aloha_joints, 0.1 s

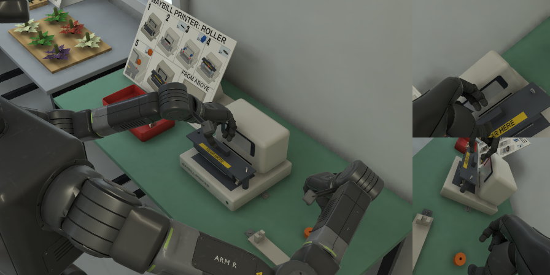R joints 37 53 -30 73 89 -71 -57, 502 -387 103, 0 1 -100, 57 82 1, 28, tips 15 17 124, 15 76 125, 7 44 74, -10 40 66, -21 39 59. L joints 47 0 -53 85 10 -77 39, 538 -88 148, 13 -4 -99, -95 29 -14, 26, tips 15 -26 124, 24 -67 125, 6 -67 125, -10 -40 65, -21 -39 59. Torso joints 364. Base. Camera -303 -647 1052, 61 44 -66, 58 -81 -1
[0.818, -0.004, -0.919, 1.476, 0.172, -1.342, 0.684, 0.27, 0.015, -0.026, 0.124, 0.024, -0.067, 0.125, 0.006, -0.067, 0.125, -0.010, -0.040, 0.065, -0.021, -0.039, 0.059, 0.651, 0.923, -0.515, 1.273, 1.551, -1.241, -0.987, 0.29, 0.015, 0.017, 0.124, 0.015, 0.076, 0.125, 0.007, 0.044, 0.074, -0.010, 0.040, 0.066, -0.021, 0.039, 0.059, 0.364, 0.000, 0.000, 0.000]

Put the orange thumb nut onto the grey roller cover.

[0.820, 0.037, -0.892, 1.566, 0.209, -1.383, 0.660, 0.31, 0.015, -0.024, 0.124, 0.024, -0.069, 0.125, 0.006, -0.069, 0.125, -0.010, -0.040, 0.066, -0.021, -0.039, 0.060, 0.613, 0.876, -0.521, 1.199, 1.538, -1.187, -1.062, 0.29, 0.015, 0.017, 0.124, 0.015, 0.077, 0.125, 0.006, 0.043, 0.074, -0.010, 0.040, 0.066, -0.021, 0.039, 0.060, 0.364, 0.000, 0.000, 0.000]
